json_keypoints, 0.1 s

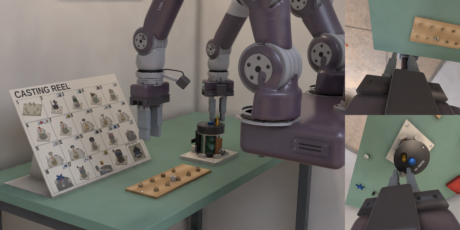R 464 -291 977, -1 0 -100, 70 71 -1, 23. L 369 189 1033, 0 0 -100, -1 -100 0, 32. Base. Camera -401 1183 1348, 57 -80 -21, -81 -58 1
{"right": {"points": [465.8, -291.5, 1097.1, 449.3, -306.6, 977.3, 479.4, -276.0, 977.0]}, "left": {"points": [369.7, 189.0, 1153.3, 369.1, 163.6, 1033.2, 369.5, 215.3, 1033.4]}, "base": [0.0, 0.0, 0.000]}

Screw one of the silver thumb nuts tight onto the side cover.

{"right": {"points": [464.8, -292.2, 1097.1, 453.9, -303.8, 977.1, 474.0, -279.0, 977.2]}, "left": {"points": [369.7, 189.0, 1153.3, 369.0, 163.5, 1033.2, 369.4, 215.3, 1033.4]}, "base": [-0.1, 0.1, 0.000]}
